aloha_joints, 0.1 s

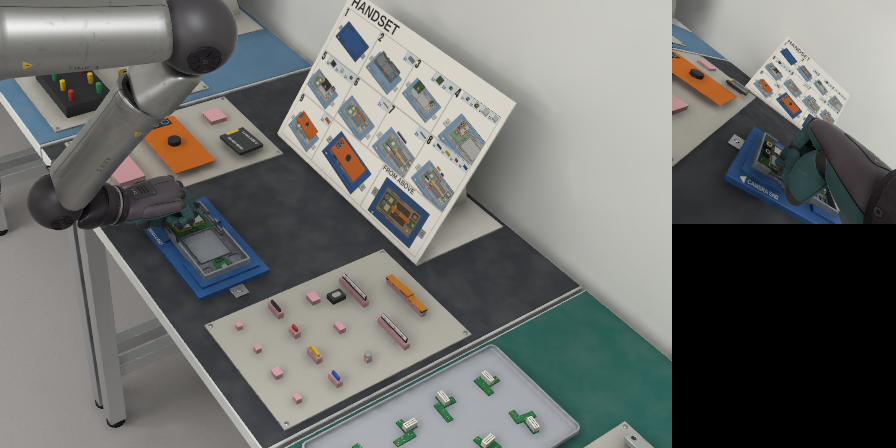R joints 15 95 15 117 -7 -94 -21, 434 51 31, 46 0 -89, 89 -1 46, 0, tips 21 44 80, 17 47 124, 6 44 74, -10 40 66, -22 39 60. Torso joints 865. Base. Camera -64 -952 979, 48 59 -64, 81 -58 7
[0.261, 1.664, 0.268, 2.044, -0.123, -1.633, -0.367, 0.00, 0.021, 0.044, 0.080, 0.017, 0.047, 0.124, 0.006, 0.044, 0.074, -0.010, 0.040, 0.066, -0.022, 0.039, 0.060, 0.865, 0.000, 0.000, 0.000]

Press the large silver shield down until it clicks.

[0.256, 1.692, 0.262, 2.008, -0.124, -1.621, -0.363, 0.00, 0.021, 0.044, 0.080, 0.017, 0.048, 0.125, 0.006, 0.043, 0.075, -0.010, 0.040, 0.066, -0.022, 0.038, 0.060, 0.864, 0.000, 0.000, 0.000]
